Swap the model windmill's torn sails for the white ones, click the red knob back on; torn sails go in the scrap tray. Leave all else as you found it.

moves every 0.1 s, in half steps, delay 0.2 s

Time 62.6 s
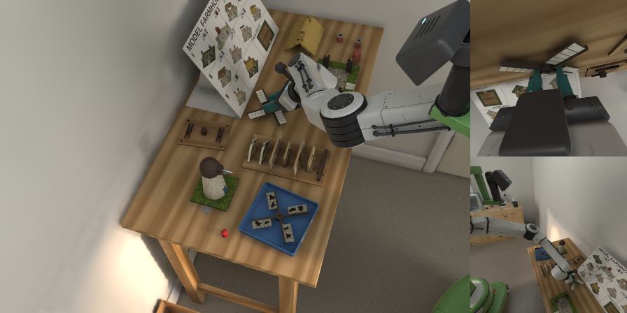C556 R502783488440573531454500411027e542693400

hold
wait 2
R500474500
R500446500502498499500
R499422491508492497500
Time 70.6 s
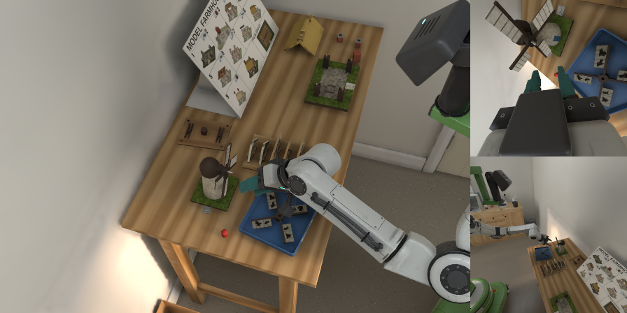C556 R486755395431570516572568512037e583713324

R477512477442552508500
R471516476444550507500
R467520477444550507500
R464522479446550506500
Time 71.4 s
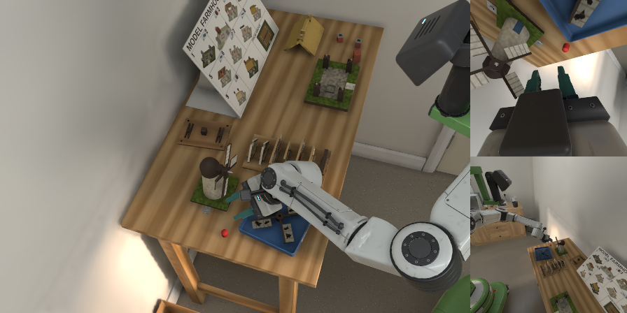C556 R475762385431572508534541416037e560681321

R471520486461536500500
R478524489470528501500
R485528493478520500500
R492528496488510501500
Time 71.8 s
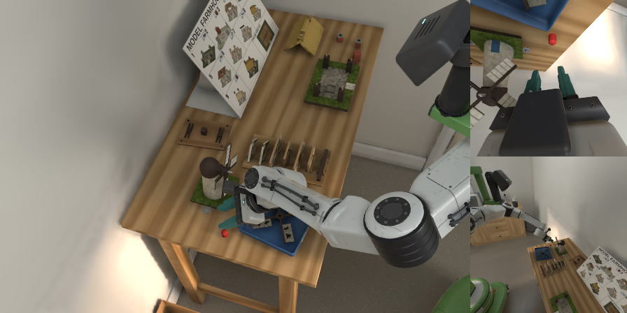C556 R467767381432573504502507400037e548671331

R499522498
R503514501
hold
hold
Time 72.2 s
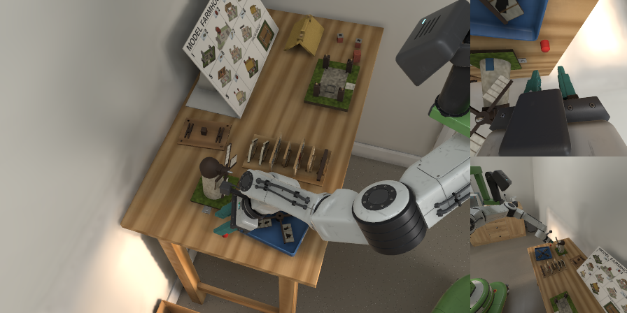C556 R466772381432573503495500400037e547672334

R500500500
hold
R500510500
R502526499
R502538499
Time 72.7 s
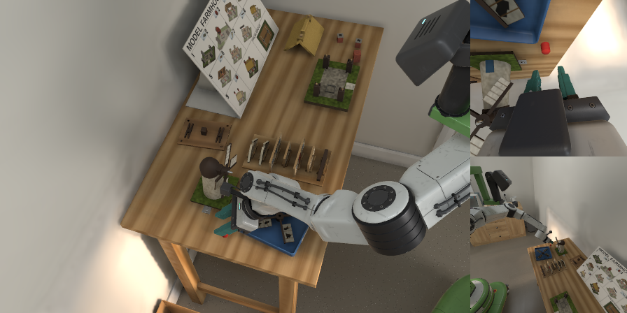C556 R466773381432573503495500400037e547673334

R502542499
R502538499
R502528499
R502516499
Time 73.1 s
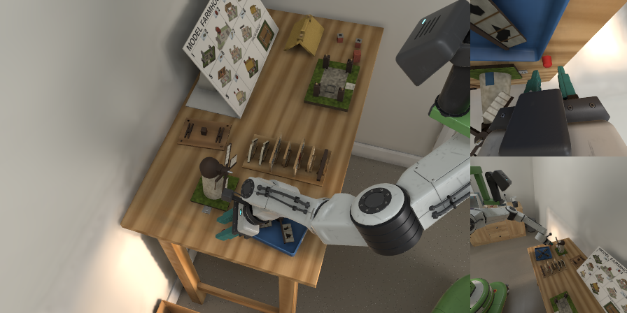C556 R466782380432573503495500400037e547680337

hold
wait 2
R500500500
R500500500500500500464
hold
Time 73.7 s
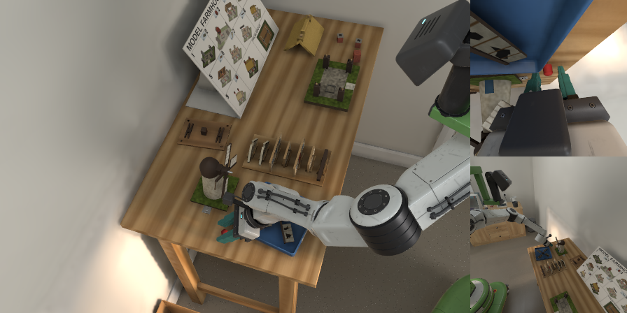C556 R466784380432573503495500400037e548681337

hold
hold
hold
hold
hold
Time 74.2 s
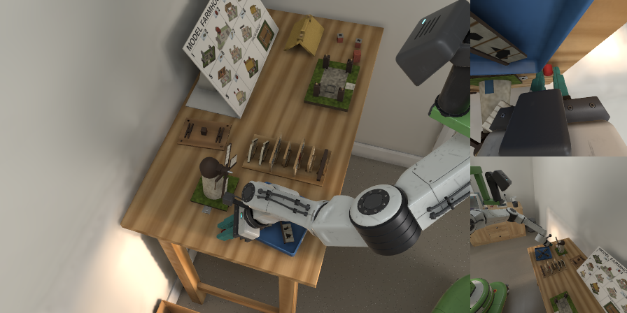C556 R466784380432573503495500400018e548682337

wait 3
R500474500
R501448502502498499500
R504436502509492499500
R507442507519482499500
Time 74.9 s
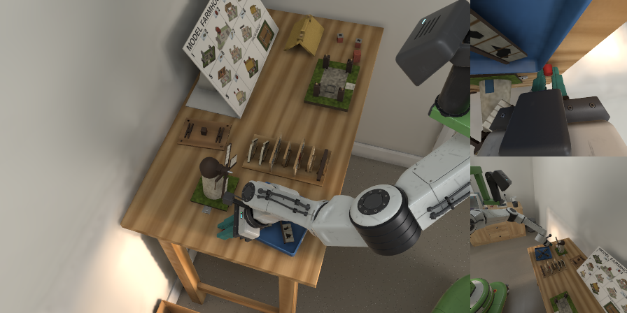C556 R466783380432573503495500400017e548680337

R512460511533470499500
R516476516543460500500
R519486521551454497500
R520486523555448496500
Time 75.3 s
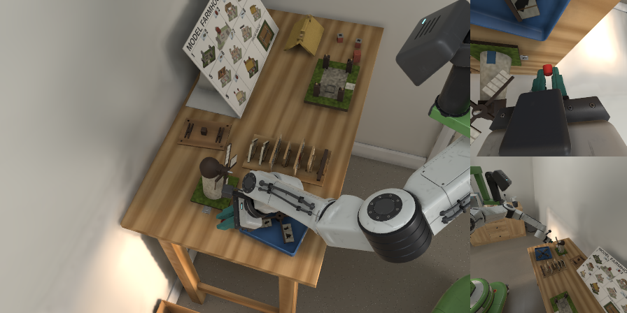C556 R468771382432573505508514401017e550675330

R520488523558446497500
R521488524558446497500
R523486523559448494500
R522486521559448494500
